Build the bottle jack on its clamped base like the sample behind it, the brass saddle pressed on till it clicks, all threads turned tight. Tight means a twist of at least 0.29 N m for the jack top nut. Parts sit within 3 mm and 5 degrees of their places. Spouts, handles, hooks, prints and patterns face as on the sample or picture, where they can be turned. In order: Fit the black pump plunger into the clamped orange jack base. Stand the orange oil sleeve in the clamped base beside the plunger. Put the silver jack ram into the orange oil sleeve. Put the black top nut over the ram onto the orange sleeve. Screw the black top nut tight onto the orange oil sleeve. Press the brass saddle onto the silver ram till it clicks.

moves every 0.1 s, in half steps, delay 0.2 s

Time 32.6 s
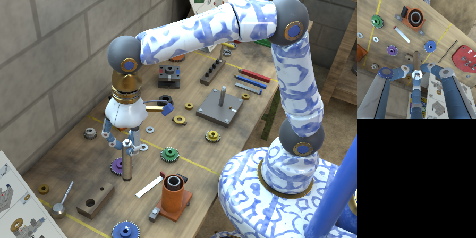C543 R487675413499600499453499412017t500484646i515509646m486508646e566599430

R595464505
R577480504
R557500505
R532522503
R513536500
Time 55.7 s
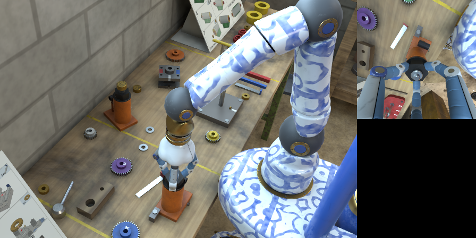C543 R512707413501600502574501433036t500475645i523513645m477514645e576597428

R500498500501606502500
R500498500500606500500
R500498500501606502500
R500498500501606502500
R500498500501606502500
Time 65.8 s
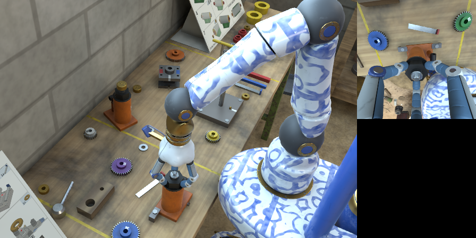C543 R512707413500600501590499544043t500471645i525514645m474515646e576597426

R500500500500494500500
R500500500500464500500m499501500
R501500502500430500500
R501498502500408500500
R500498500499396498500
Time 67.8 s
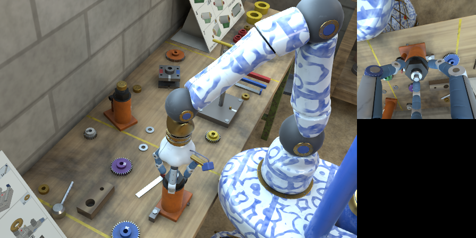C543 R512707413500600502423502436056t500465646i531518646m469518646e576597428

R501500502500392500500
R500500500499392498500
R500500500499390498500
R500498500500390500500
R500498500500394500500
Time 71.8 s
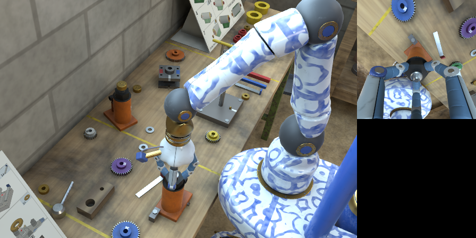C543 R512708413500600501543499590036t500475645i522513645m477513645e576597426

R501498502500584500500t500510496i486493494m513492494
R501498502500562500500t500499500i500500501m500500501
R500498500502532499500t500499500i501500500m499500500
R500500500502510499500t500499500i501501500m499501500
Rt500499499i501501499m499500499
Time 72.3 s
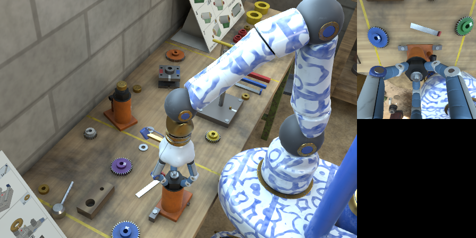C543 R512708413501600501589499545040t500472645i524514646m475514646e576597426

Rt500495500i505503500m496502500
Rt500493501i506504500m495503500
hold
R500498500500494500500t500497501
R500498500500464500500i501501501m499501501
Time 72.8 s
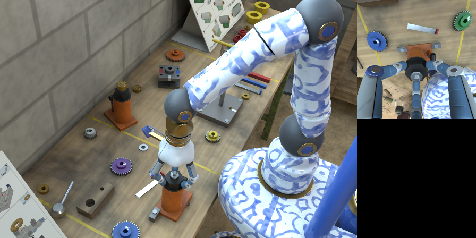C543 R512708413501600502590498543052t500466646i529517646m471517646e575597426

R500500500500432500500
R500500500500410500500
R501500502499398498500
R500500500499392498500
R500500500499390498500
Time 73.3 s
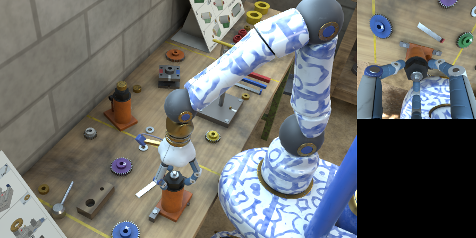C543 R512708413500600502554498584056t500464646i531518647m469518647e576597426

R500498500499390498500
R500498500499392498500
R501500502499392498500
R500500500499392498500
R500500500500390500500
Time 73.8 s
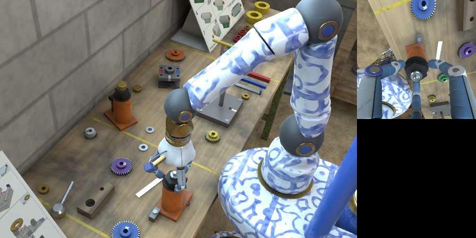C543 R512708413501600502445499584056t500464646i531518647m469518647e575597427

R500500500500390500500
R500498500499392498500
R500498500499392498500
R500500500499390498500
R500500500499392498500
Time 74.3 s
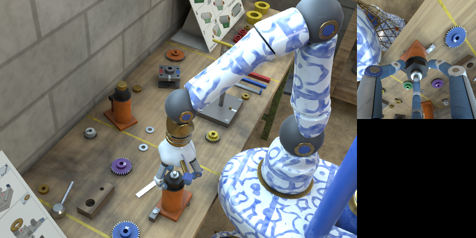C543 R512708413500600502400500505056t500464646i531518647m469518647e576597427

R500500500499392498500
R500500500500390500500
R500500500500390500500
R500500500499392498500
R500500500499392498500
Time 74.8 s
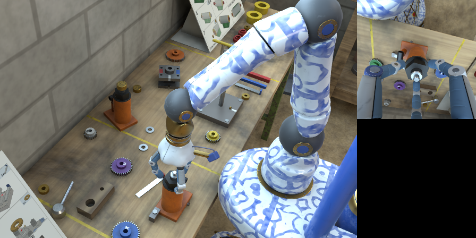C543 R512708413500600502445502416056t500464646i531518647m469518647e576597428

R500498500500390500500
R501498502500390500500
R500500500500392500500
R500500500500402500500
R500500500500418500500t500502501i497498500m503498500
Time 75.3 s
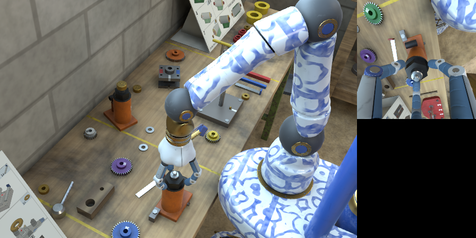C543 R512708413500600502545501411056t500464646i531518647m469518647e575597428

R501500502500448500500t500508501i492495500m508496500
R500500500500476500500t500506500i495497500m505497500
Rt500512496i485491494m515491494
R500498500t500503500i498499500m502499500
R500498500500500500500t500506498i492495497m508496497
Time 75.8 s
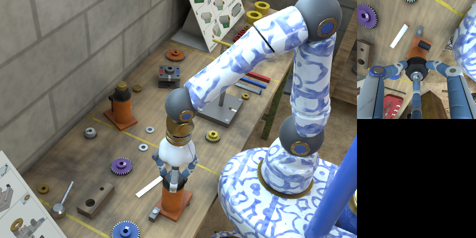C543 R512708413500600502584501445040t500472646i524514646m476514646e575597429

Rt500521491i473485485m527485486
R500500500500504500500t500534480i459476468m541476468
R500498500500522500500t500536478i457475464m543475464
R501498502500548500500t500533481i459477469m539477469
R501498502500576500500t500527486i465481476m533480477
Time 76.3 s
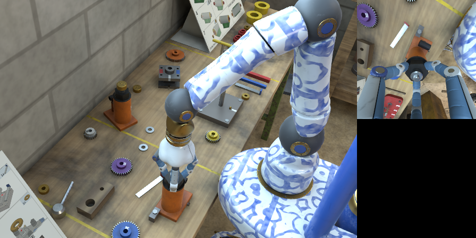C543 R512708413500600502580501440036t500474645i523513646m478513646e575597429

R500498500501598502500t500523489i469483481m529482482
R500498500501608502500t500525488i467482480m531481480
R500498500500608500500t500528485i464481475m534479476
R500498500500608500500t500531483i461479471m537477472
R500498500501610502500t500532481i459478469m538477469
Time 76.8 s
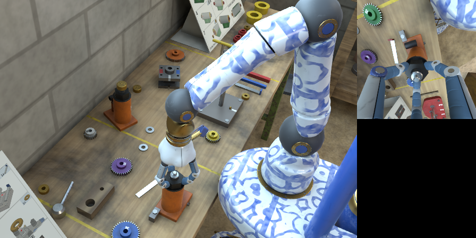C543 R512708413500600502493502400036t500474645i523513646m478513646e575597428

R500498500501610502500
R500498500500608500500m538477470
R500498500500608500500
R500498500501608502500
R500498500501608502500
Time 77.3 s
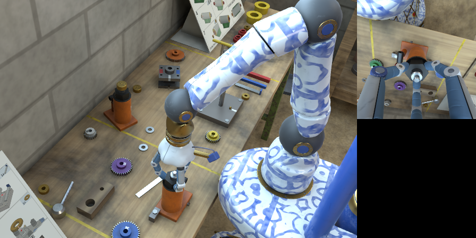C543 R512708413501600502415502447036t500474645i523513646m478513646e575597428

R500498500501610502500
R498498501500610500500
R498498501500608500500m539477469
R498498501501608502500
R498498501501606502500t500525487i467482479m532481479
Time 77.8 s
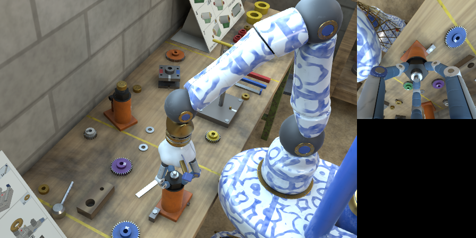C543 R512708413501600502411500545036t500474645i523513646m478513646e575597427

R498498501501584502500t500509497i487493495m512493495
R498498501500562500500t500499500i500500501m500500501
R500498500500534500500t500499500i501501500m499501500
Rt500499500i501501500
Rt500499499i501501499m499501499
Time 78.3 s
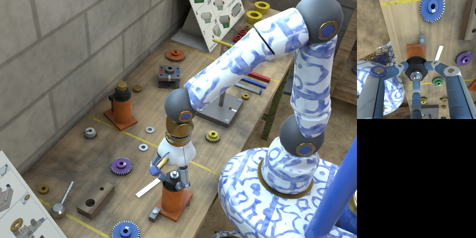C543 R512708413501600502460499592041t500471646i525513647m475514647e575597427

Rt500495500i505503500m495503500
Rt500493500i506504500m493504500
Rt500495501m495503500
R500500500500494500500
R500500500500466500500
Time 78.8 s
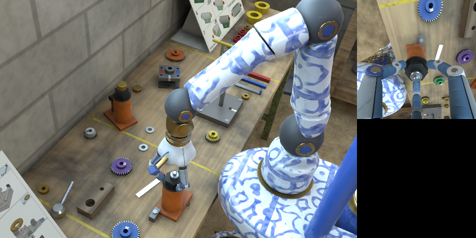C543 R512708413501600502461499592054t500465646i530517646m469518646e575597427

R500500500500432500500
R500498500500408500500
R501498502501398497500
R501500502501404497500
R500500500499418498500t500502500i498499500m502499500
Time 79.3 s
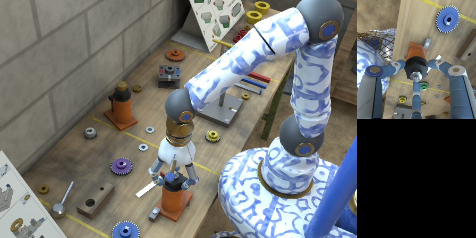C543 R512708413501600502409500541056t500464646i531518646m469518646e575597427

R500500500500448500500t500508500i493496500m507496500
R500500500500476500500t500511500i490494500m510494500
Rt500505499i494496499m506496499
R500498500500498500500t500517493i478488490m521488490
Rt500530484i464479475m535480476
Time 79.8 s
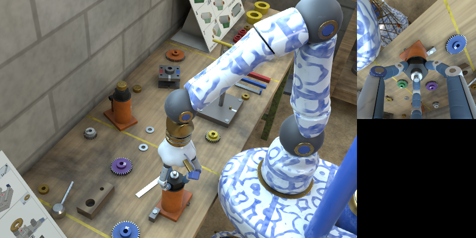C543 R512708413501600502400500508039t500473646i524514646m477513646e575597427

Rt500536477i458476464m541476465
hold
Rt500535479i459476466m540477467
Rt500535478i458475464m541476465
R498494501m542476464
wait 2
R498494501500512500500
R498494501500524500500
R498494501500528500500
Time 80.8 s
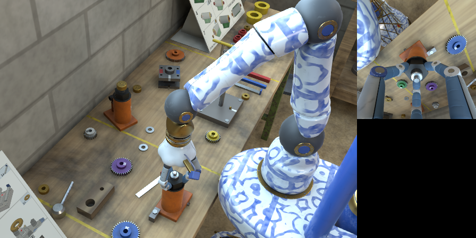C543 R512708413501600502401501511036t500474645i523513645m478513645e575597427

R498494501500530500500
R498494501501530502500
R498494501501530502500
R498494501500530500500
R497494499500530500500i456477463m540474465
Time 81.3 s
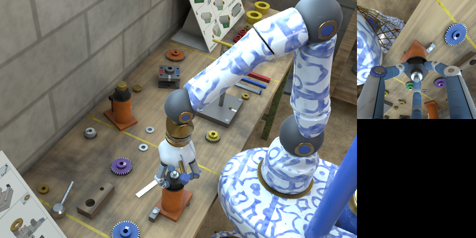C543 R512708413501600502408500540036t500474645i524512645m479514645e575597427

R497494499501530502500
R497494499499530503500
R497494499498530501500m538472465
R497494499500530500500
R497494499501532502500i454480462
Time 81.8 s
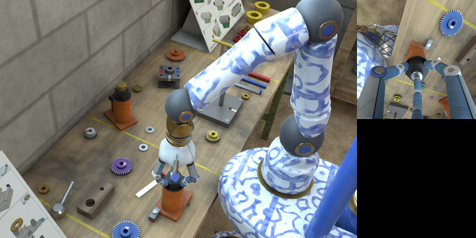C543 R512708413501600502420500560036t500474645i525510645m481516645e575597427

R497494499501536502500
R497494499500538500500i453482463m536469465
R496494500500536500500
R496494500501524502500i451486463m532465466
R496494500501512502500
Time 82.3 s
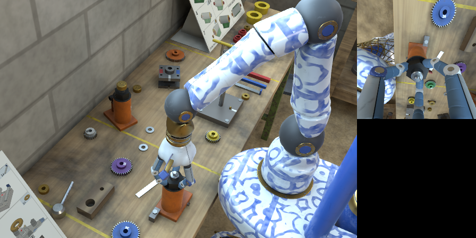C543 R512708413501600502441499581037t500474645i527507645m483518645e575597427

Ri451486463m532464466
hold
Rt500528485i458485472m530471473
R496494502501498502500t500510496i485495494m511490494
R498494501500492500500t500499500i501500500m500501500
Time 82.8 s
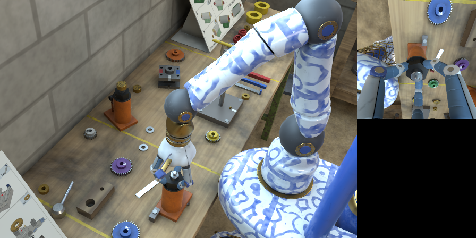C543 R512708413501600502443499582037t500473645i526508645m481517645e575597427

R497494499500490500500m500501500
R498496501500488500500t500499500i501500500m500501500
R500498500500486500500t500499500i502501500m500501500
R500498500500486500500t500495500i505504500m494503500
R500500500500488500500t500493500i504506500m491501500
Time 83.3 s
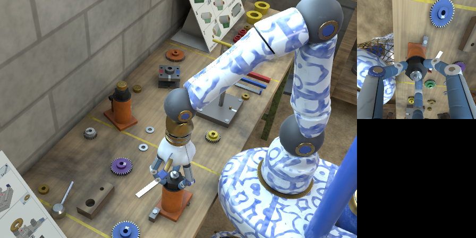C543 R512707413501600502434499575043t500470646i528510646m478519646e575597427

R500500500500488500500t500495500i502506500m491500500
R500500500500486500500t500498501i500505501m495498501
R500500500500486500500t500501501i497502501m501496501
R501500502500486500500t500507501i492498501m507494501
R501498502500490500500t500509500m507495500
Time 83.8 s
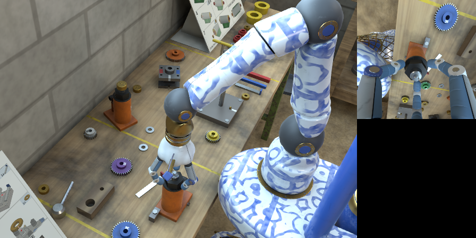C543 R512708413501600502425499566053t500465647i530517647m471517647e575597427

R500498500500494500500t500512497i486492495m513492495
Rt500501500i498499500m502499500
Rt500508497i490494496m509495496
Rt500523490i474484485m527485485
Rt500535480i460476469m540477469
Rt500537478i458475465m542476466
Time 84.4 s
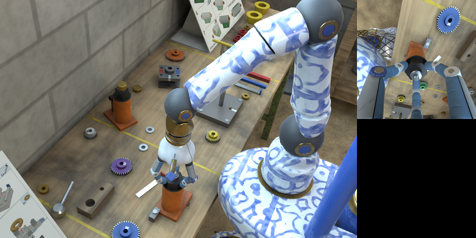C543 R512708413501600502422499563037t500473646i522513646m478513646e576597427

R500500500t500536479i459476467m541477467
Rt500535480i460476468m540477468
Rt500534480
Ri461476469m540477469
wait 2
R500500500500512500500
R500500500500524500500
R500500500500528500500i460476468
R499500498500530500500
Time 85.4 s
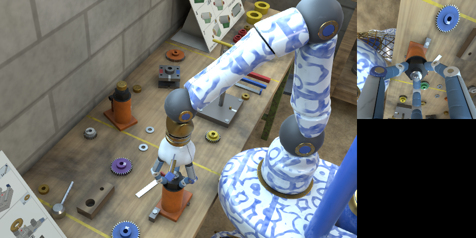C543 R512708413501600502430499571036t500473645i524511646m480515645e576597427

R497500499500534500500t500534481i457480468m536474470
R497500499500534500500
R497500499500522500500i456484468m533470470
Ri455486469m531468470
Rt500533481i454487469m530467471
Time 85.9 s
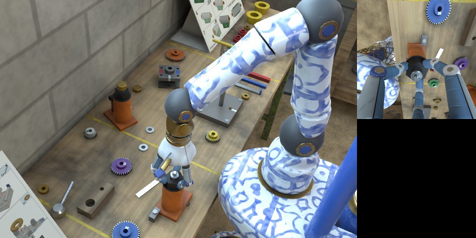C543 R512708413501600502447499585037t500473645i526507646m483519645e575597427

hold
Rt500526487i462486477m527473478
R497498499500498500500t500509497i486496496m510490496
R497500499500492500500t500499500i500500501m500501500
R497500499500490500500t500499500i501500500m499501500
